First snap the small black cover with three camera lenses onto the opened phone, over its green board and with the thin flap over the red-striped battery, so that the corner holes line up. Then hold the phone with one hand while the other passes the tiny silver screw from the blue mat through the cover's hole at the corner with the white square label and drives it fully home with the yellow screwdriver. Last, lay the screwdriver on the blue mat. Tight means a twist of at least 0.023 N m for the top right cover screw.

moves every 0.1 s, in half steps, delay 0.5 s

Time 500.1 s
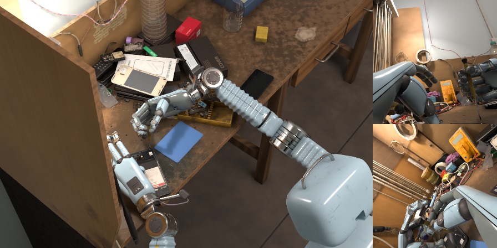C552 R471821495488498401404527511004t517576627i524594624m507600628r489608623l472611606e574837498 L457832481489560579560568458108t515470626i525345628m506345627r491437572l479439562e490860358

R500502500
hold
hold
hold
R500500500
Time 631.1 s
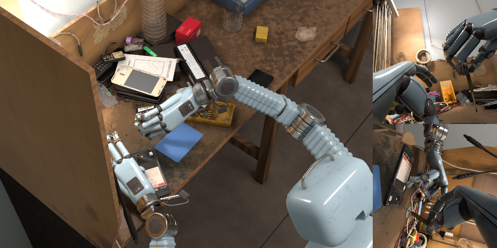C552 R471817498427549547448502415002t519579627i524598627m505596626r489609623l472611606e584828506 L457832480489559580560568458108t515470626i525345628m506345627r491437572l479439562e490860359

R507506493513488507500
R504504496507494504500
hold
hold
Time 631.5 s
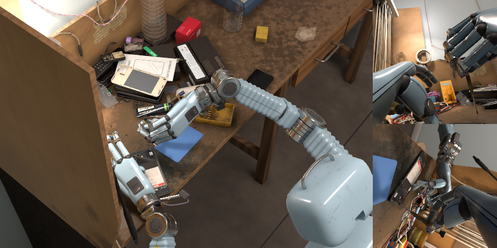C552 R472818495415532541462514409002t519579627i524598627m505596626r489609623l472611606e585832506 L457832480489559580560568458108t515470626i525345628m506345627r491437572l479439562e490860359

hold
hold
hold
R501502499501498499500
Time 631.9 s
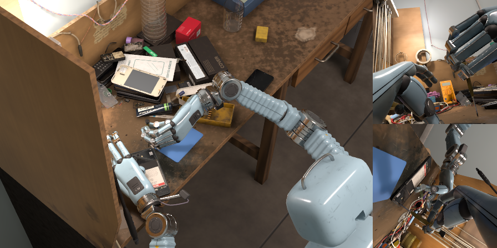C552 R473819493410525537468520408002t519579627i524598627m505596626r489609623l472611606e586835506 L457832481489559580560568458108t515470626i525345628m506345627r491437572l479439562e490860359

R503504497503498500500
R504506499
R504506499503500500500
R504506499503498500500
R501506499501498501500
R500504500
R500502500
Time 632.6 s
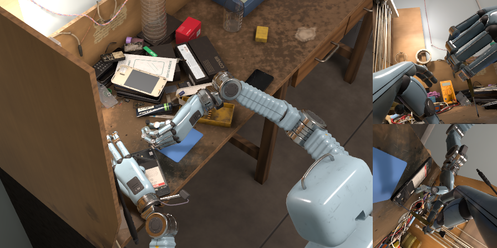C552 R474819493410525536468521408002t519579627i524598627m505596626r489609623l472611606e587835506 L457832481489559580560568458108t515470626i525345628m506345627r491437572l479439562e490860359

hold
hold
R500502500
hold
